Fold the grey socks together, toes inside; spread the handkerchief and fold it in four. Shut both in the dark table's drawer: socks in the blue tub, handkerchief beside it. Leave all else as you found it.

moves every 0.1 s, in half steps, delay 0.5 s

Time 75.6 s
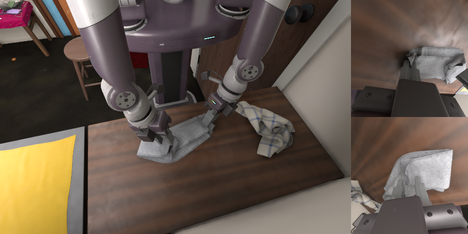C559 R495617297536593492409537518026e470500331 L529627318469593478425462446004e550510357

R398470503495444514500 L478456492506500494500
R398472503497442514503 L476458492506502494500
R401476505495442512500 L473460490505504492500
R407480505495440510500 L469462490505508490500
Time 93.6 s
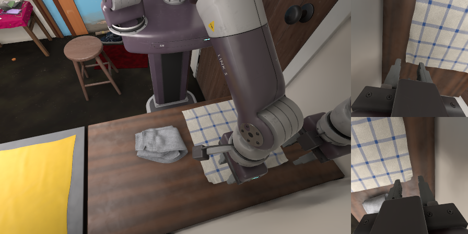C559 R537610273504600493527492404040e502515326 L583609286500600498473502596040e570513342

R498538504504500502500 L498536506
R497522508 L495522510
R497506512500500500487 L495506510500500500487
R495506516 L495506514500500500500
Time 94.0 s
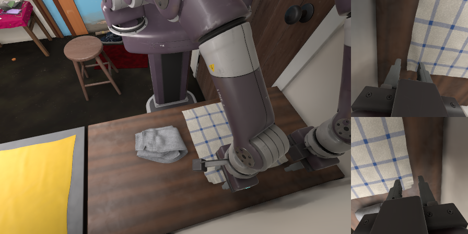C559 R537625271501600499527498404040e505529321 L585625284500600501474499596040e572525337

R495506514500500500485 L497506514498500500486
R495506514 L495506516
R495506512500500500493 L495506514502500500493
R495506514500500500493 L497506514502500500493
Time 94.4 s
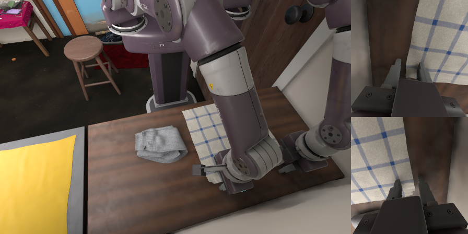C559 R537630273500600501527501404029e506534320 L584629285500600501474499596027e572528336

R495506510 L497506510
hold
hold
L498506506502500500495
